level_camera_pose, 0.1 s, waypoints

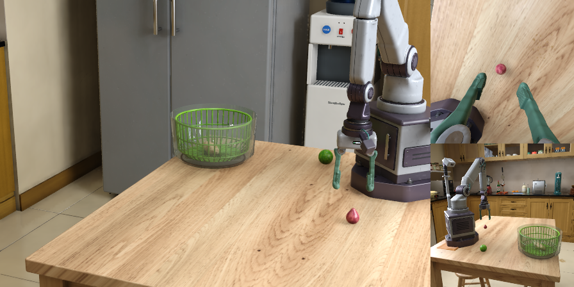R 328 583 1567, 0 100 -1, -99 0 14, 60. Camera 1433, 0 30 95, 100 -1 0
R582646642500600499401500514060

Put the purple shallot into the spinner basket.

R583648640499600499401499515060
